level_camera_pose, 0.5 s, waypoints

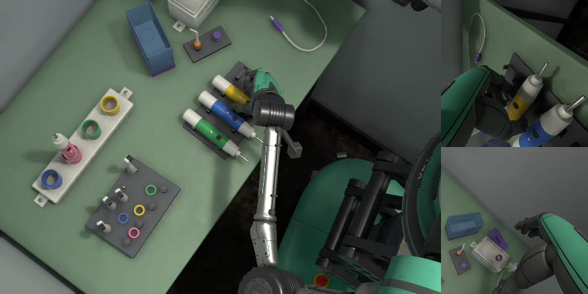R 30 955 615, 0 100 0, -91 0 42, 96, tips 15 -12 123, 21 106 124, 4 106 125, -13 107 122, -28 104 102. L 69 1277 449, -60 78 16, -60 -30 -74, 22, tips 15 -21 124, 15 -72 125, 7 -43 74, -10 -40 66, -21 -39 60. Base. Camera 1309, 1 97 26, 100 -2 0
R508739404500600500409500542096t500500500i500500500m500500500r500500500l500500500 L517819362440578516440470426022t500500500i500500500m500500500r500500500l500500500 B500500500

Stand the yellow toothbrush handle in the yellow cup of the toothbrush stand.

L517819362440578516440470426011t500493500i499510500
